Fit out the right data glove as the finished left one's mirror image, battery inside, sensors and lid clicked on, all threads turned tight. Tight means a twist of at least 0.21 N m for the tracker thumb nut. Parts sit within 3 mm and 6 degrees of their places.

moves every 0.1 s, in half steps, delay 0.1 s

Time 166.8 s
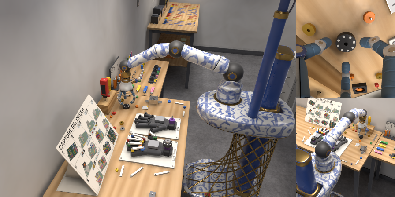C532 R470738621500600499525499403060t500462646i533519647m467519647e543642610

R500536498t500505500i496498500m504497500
R500532500
R500524500t500505500i496497500m504498500
R500512500t500504500i496497500m504498500
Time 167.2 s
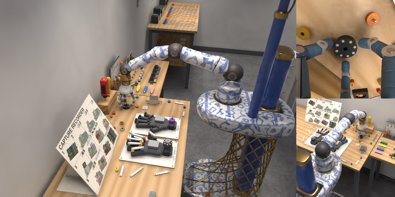C532 R470744621500600499525499403052t500466646i530517647m470517647e542647610

R500504500t500504500i496498500m504498500
R500502500t500504500i496498500m504498500
R500502500t500504500i496498500m504498500
Rt500501499i497499499m503498499
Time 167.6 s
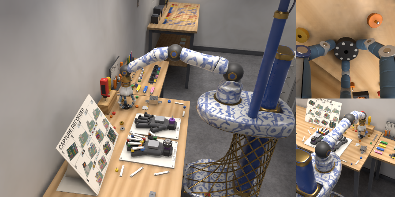C532 R470746621500600499525499403043t500471647i526515647m474515647e542648610

Rt500506498i491495497m509494497
Rt500511496i485491494m515491494
R502498500t500513496i484491493m517490493
R504478498
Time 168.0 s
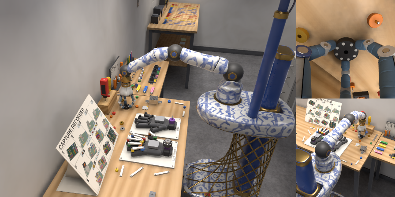C532 R470746621500600499525499403041t500472646i524514646m475514647e542648610

R510458494m516491493
R531448477500496500500
R557452458500490500500
R576458444500488500500
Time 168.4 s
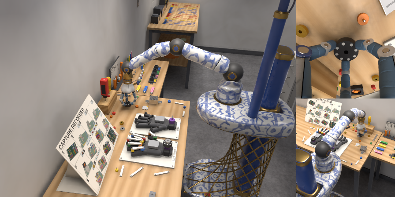C532 R474738618500600500527500404040t500472646i524514646m475514646e544639610

R584464438500488500500
R588468434500488498500e543412467
R588468434500486498500
R588468434500486498500
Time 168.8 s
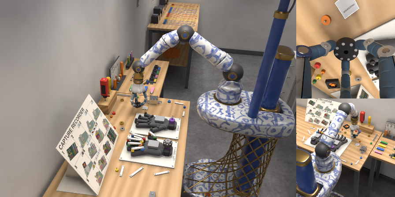C532 R491731605499600500536500407040t500472646i524514646m475514646e553618605

R588468434500486498500
R588470434500488496500
R590470435500488496500
R588468434500486498500
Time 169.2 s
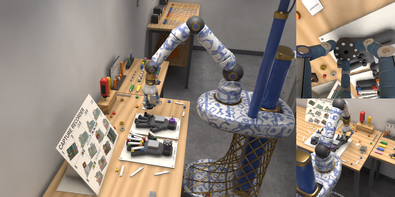C532 R510725592499600500544501410040t500472646i524514646m475514646e564604598

R588468434498486498500
R588468434498486498500
R586470436500488498500
R580476440500488498500
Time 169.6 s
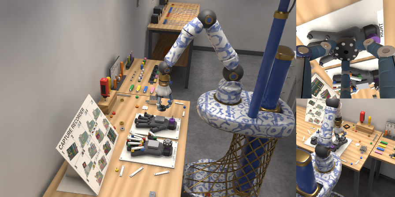C532 R528719578499600500552501415040t500472646i524514646m475514646e576593592

R571486446500488498500
R547508463
R523526479
R508522494
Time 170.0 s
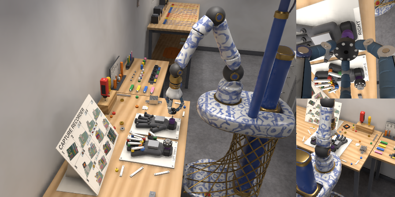C532 R541718569499600501558501418040t500472646i524514646m475514646e585588587

hold
hold
hold
R498502500
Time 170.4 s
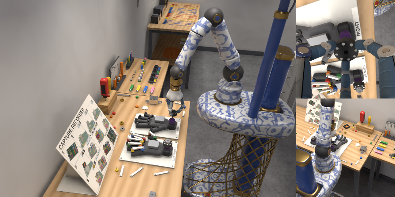C532 R542720569500600501558501418040t500472646i524514646m475514646e583589586

R500504500
R500508500
R498510500500498502500
R498512502
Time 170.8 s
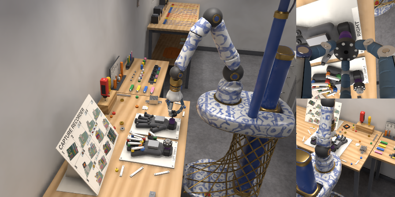C532 R541721569500600501558501418040t500472646i524514646m475514646e582590586

R500512502
R502512500
R500510500
hold
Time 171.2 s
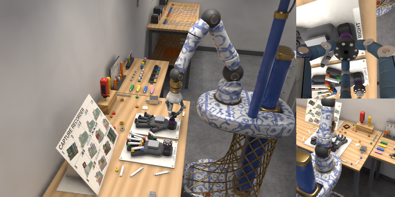C532 R541724569499600501558501419040t500472646i524514646m475514646e580591586

hold
R500502500
R500514500
R500528500
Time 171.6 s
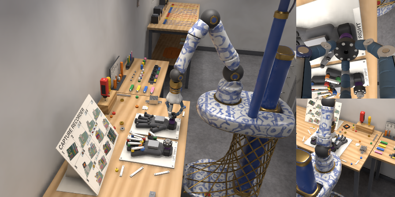C532 R541725569499600501558501419040t500472646i524514646m475514646e579591586

R500528500
R500518500t500509497i488494496m512493495
R500508500t500503499i496498499m504497499
Rt500499500i501500500m499500500
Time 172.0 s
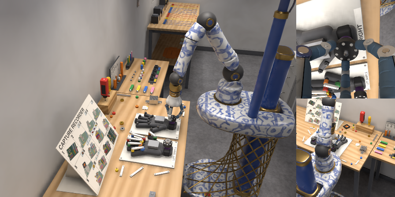C532 R541730569499600500558501419040t500472646i524514646m475514646e575594584

Rt500499500i501500500m499501500
Rt500498500i501501500m499501500
Rt500498500i502501500m498501500
Rt500494500i505503500m495503500
Rt500495500m496502500
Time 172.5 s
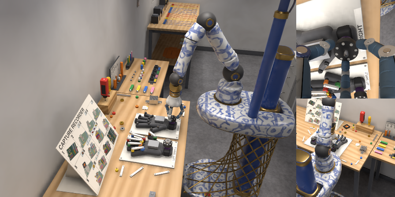C532 R541730569499600501558501419046t500469647i526515647m473516647e574594584

hold
hold
R500496500
R500490500
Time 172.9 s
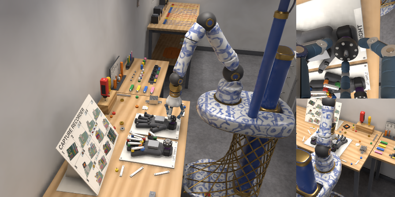C532 R541730569499600501558501419055t500464647i531517647m469518647e574594584

R500472500
R500460500
R502468500
hold
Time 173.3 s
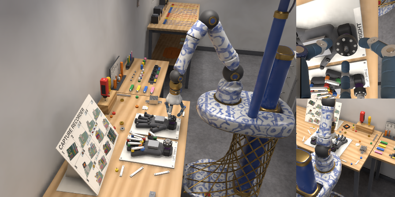C532 R541725569499600501558501419055t500464647i531517647m469518647e578592586

hold
hold
Rt500497501i502502501m498502501
Rt500486504i512507503m488507503
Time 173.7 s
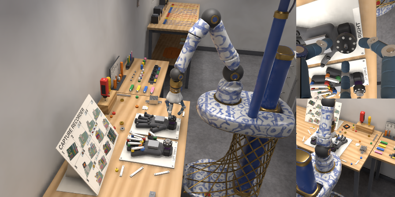C532 R541723569499600501558501419055t500464647i531518647m469518647e580591586

Rt500470504i526515503m474515503
Rt500464500i534520499m466520499
Rt500469496i529517496m471517496
Rt500482496i517510496m483510496
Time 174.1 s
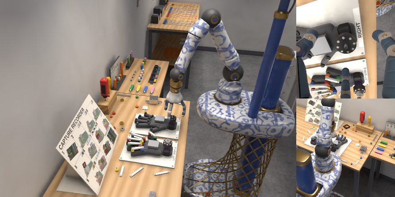C532 R541723569499600501558501419122t500431650i559534650m440534650e580591586

hold
Rt500497499
hold
R498500500t500505500i498498500m502499500
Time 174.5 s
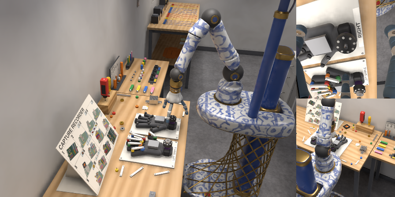C532 R541723569499600501558501419142t500418647i570541647m429541647e580591586

R494502508t500513500i493496500m507496500
R488502516i490494500m510494500
R483504526t500509500i490495500m509495500
R479506535t500506500i490495500m509495500
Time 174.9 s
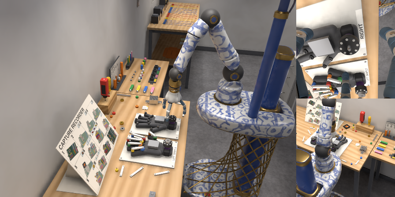C532 R540724571499600500558501419126t500430647i562536647m438536647e579591587

R473508543t500505500i490495500m509495500
R467510549500502500500t500505500i490494500m509495500
R465510553t500505500i491494500m509495500
R466510555t500506500i490494500m509495500
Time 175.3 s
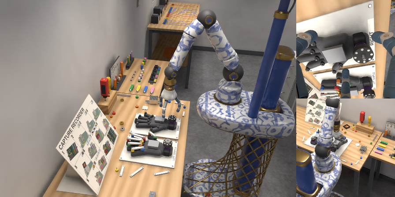C532 R534726580499600500558500418105t500437647i550529647m448530647e576594592

R466510555t500507500i490494500m509494500e483516524
R466510555t500508499i490494497m509494499e483516524
R465510553t500508500i490494493m510494496e483518528
R466510555t500508500i490494489m510494492e483518530
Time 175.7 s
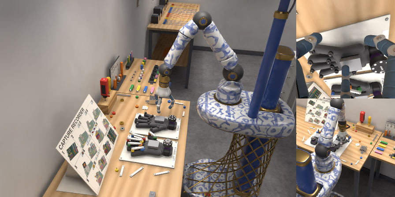C532 R526728591500600500558500418081t500446647i538522645m459523646e572597598

R466510555t500508500i489494489m511494488
R466510555t500511494i490494492m510494489
R466510555t500512490i491495496m510495493
R466510555t500511488i492495498m509495497
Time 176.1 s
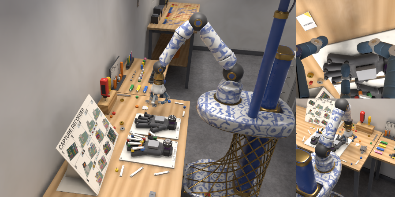C532 R519730603500600500558500418052t500458644i525514633m473515634e568602605

R465510553500500500500t500512491i490494499m510495499
R465510553t500509495i494496500m510494500
R466510555t500507498i496498500m504498500
R466510555t500505499i497498500m504497500
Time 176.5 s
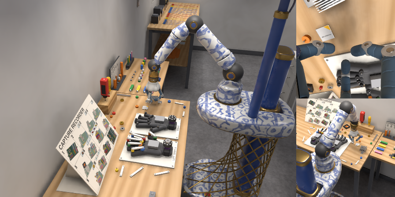C532 R512732614500600500558500418027t500472633i516509632m484510633e565607612

R466510555t500505500m503498500
R465510553t500505500
R465510553t500506500
R466510555t500505500
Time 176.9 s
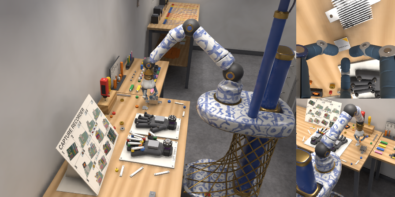C532 R504734625500600499558500418019t500478632i514507632m487507633e562614618

R466510555500502500500t500505500
R463510553t500501500i499500500m501500500
R463510553t500502498i495497497m504498497
R466510555t500501500i499500500m501500500
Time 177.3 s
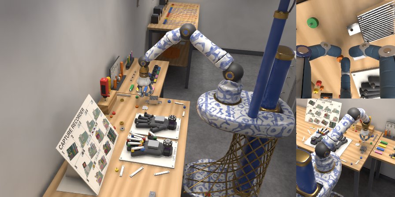C532 R497736636500600499557499418015t500483632i513507632m488507633e559622624

R467510553t500504498i496498497m504498497
R469510549t500501501i502501501m498501501
R473508543
R477508535i503502502
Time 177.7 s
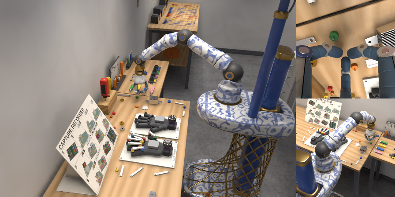C532 R490738647500600499557499418010t500485632i511506631m489506631e556631628

R483506526m498501501
R489504518
R494500510
hold
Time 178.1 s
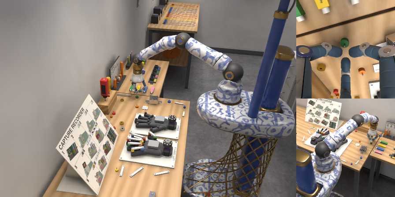C532 R487739652500600499557499418014t500485632i513508632m487507632e554638630

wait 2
R500508498
R500516498
R498520500
R498518500
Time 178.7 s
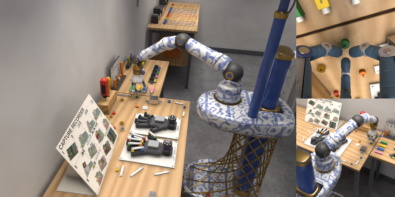C532 R487741652500600499557499418014t500485632i513508632m487508632e554639630

R500524500
R502528500t500503500i498499500m502499500
R502522500t500505500i496498500m504498500
R500510500
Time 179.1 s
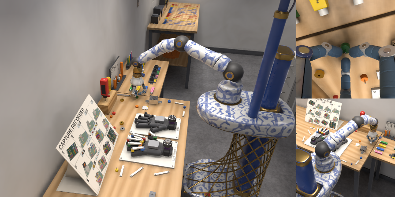C532 R486746652500600499557499418014t500485632i513508632m487507632e553642631

R500506500t500504500i496498500m504498500
Rt500504500i496497500m504497500
Rt500504500i496497500m504497500
Rt500502500i496497500m502499500
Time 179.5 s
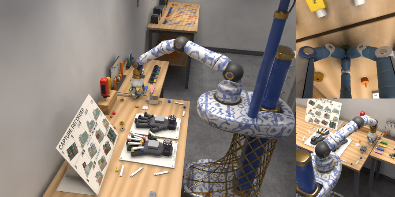C532 R486748652500600499557499418003t500491632i508505632m492505633e553643631

Rt500502498i496498497m504498497
Rt500508493i490494490m511494490
R500498498t500513489i484491483m517490483
R504486488t500513489i483490483m518490483
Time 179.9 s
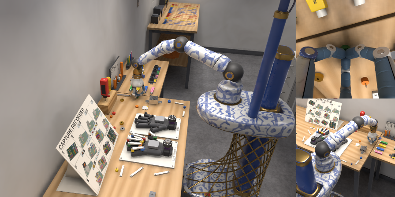C532 R486748652500600499557499418000t500492632i507504632m493504632e553643631

R509474474t500514489i482490483m518489483
R521470445t500513490i483490485
R528474421
R533476405
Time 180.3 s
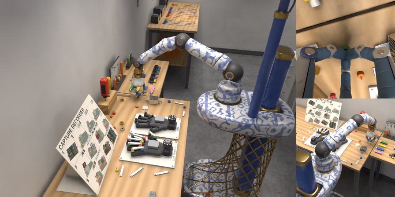C532 R488744647500600500557500418000t500493632i506504631m493504632e554636629

R535478401e507434448
R535478399e507440446
R535478399
R535476399
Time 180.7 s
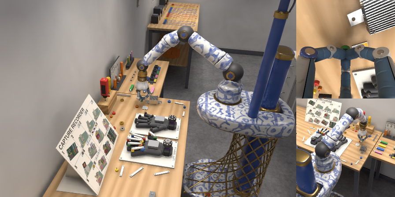C532 R496739627499600500557500418000t500493632i506504632m493504632e556622619

R535476401
R535478401
R535478401
R535478399
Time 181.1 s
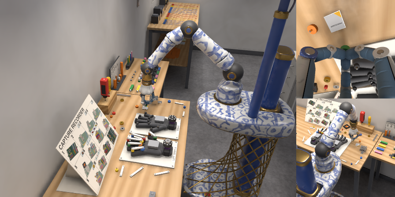C532 R503735606499600500557500418000t500493632i506504632m493504632e558612608

R535476399
R535478401
R535478401
R535478401
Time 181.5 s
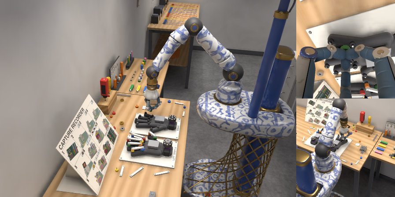C532 R511730585500600500557500418000t500493632i506504632m493504632e562605596

R535478401
R534490409
R528504421
R517522450
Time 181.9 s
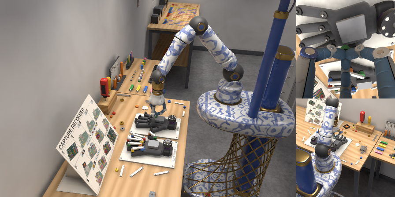C532 R518726565499600500557500418000t500493632i506504632m493504632e566601585

R507530478
R502522494
hold
R500500500
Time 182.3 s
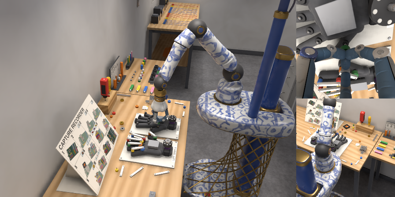C532 R521731558500600500557500418000t500493632i506504632m493504632e563603581

hold
R500502502
R500510500
R502518500
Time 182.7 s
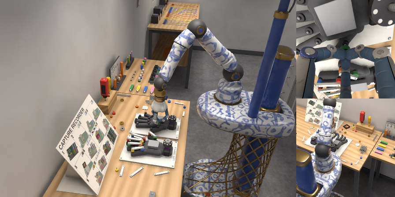C532 R521732558500600500557500418000t500493632i506504632m493504632e563603581

R500520498
R500518500
R500516500
R500516500
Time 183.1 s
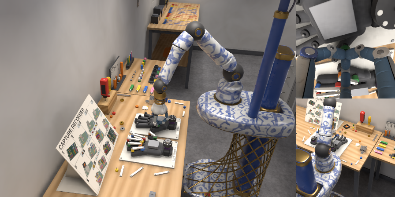C532 R521736558500600500557500418000t500493632i506504632m493504632e561606580

R502518500
R502522500
R502524500i484490486
Ri483490485
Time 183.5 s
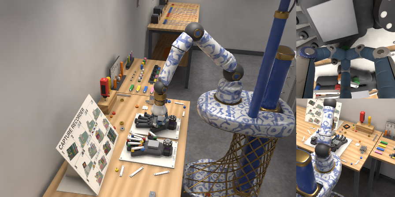C532 R521737558499600500557500418000t500493631i506504631m493504631e560607580

hold
hold
R502508500t500507496i491495493m510494493
R502500500t500500501i499500500m501500500
R500496500t500499500i501500500m499500500
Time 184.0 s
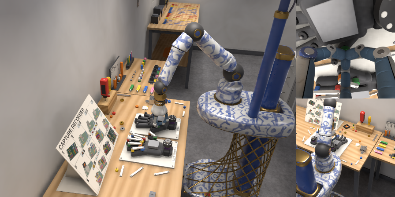C532 R521737558500600500557500418000t500492631i506504631m493504631e560607580

R500494500t500498500i501501500m499501500
R500492500t500498499i502501499m498501499
R502486500t500497499i502501499m498501499
R502476500t500496500i503502500m497502500
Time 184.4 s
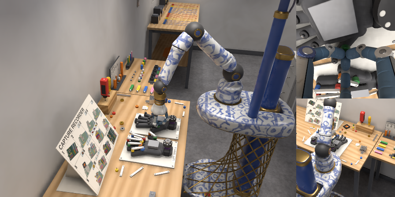C532 R520736558500600500557500418003t500490631i508505631m491505631e560606580

R500466500i504502501m497502501
R498458500t500498501
R500460500t500499501i502501501m498501501
R500474500t500499501i502501501
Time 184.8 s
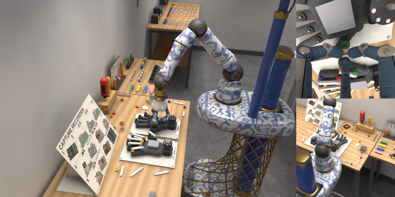C532 R521729558500600500557500418011t500486631i512507631m488507632e564603581

Rt500499501
hold
hold
B501503500
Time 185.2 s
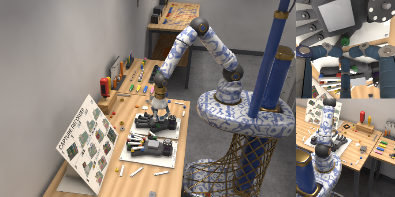C532 R521727558500600500557500418013t500485633i513507632m487507632e566601582

B505513500
B511528500
B517542500
B521551500
